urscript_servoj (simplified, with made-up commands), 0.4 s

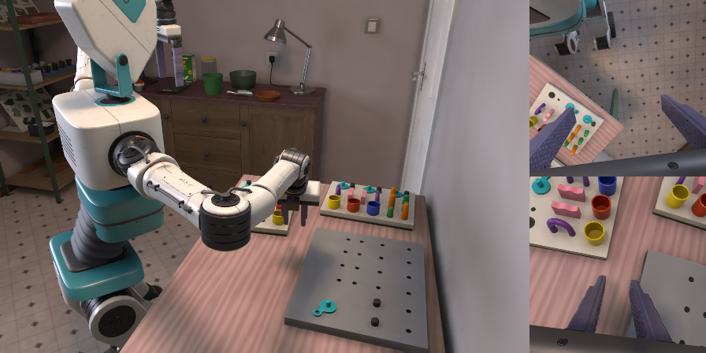R joints 114 87 -116 121 -83 60 -16, 425 -313 905, 31 34 -89, 74 -67 0, 36. L joints 160 42 -114 101 143 -107 56, 309 208 1214, 0 0 -100, 0 100 0, 128. Torso joints 321. Camera -212 -1112 1555, 50 74 -45, 83 -56 0
right: servoj([1.9847, 1.5217, -2.0328, 2.1102, -1.4453, 1.0531, -0.2841])
right: rq_move(183)
left: servoj([2.7861, 0.7404, -1.9876, 1.7650, 2.4998, -1.8677, 0.9799])
left: rq_move(0)
set_torso([0.321])

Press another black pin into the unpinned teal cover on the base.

right: servoj([1.9519, 1.6329, -1.9713, 1.8877, -1.3453, 1.1548, -0.5891])
left: servoj([2.7864, 0.7392, -1.9875, 1.7641, 2.4994, -1.8685, 0.9797])
